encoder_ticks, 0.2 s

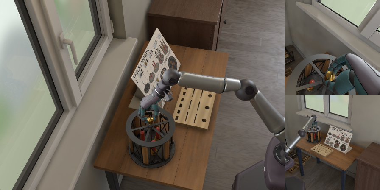R joints 18 53 62 36 -29 70 -4, 732 103 255, -11 24 -97, 92 39 -1, 22, tips 17 26 124, 24 64 126, 6 63 125, -10 43 56, -22 42 51. Torso joints 435. Base. Camera 410 1055 1631, 22 -60 -77, -96 -28 -5
2257,2650,2751,2460,1724,2847,1999,22,17,26,124,24,64,126,6,63,125,-10,43,56,-22,42,51,435,0,0,2048

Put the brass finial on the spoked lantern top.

2260,2654,2752,2465,1725,2836,1997,8,18,40,120,23,57,124,6,58,123,-10,43,56,-22,42,51,435,0,0,2048
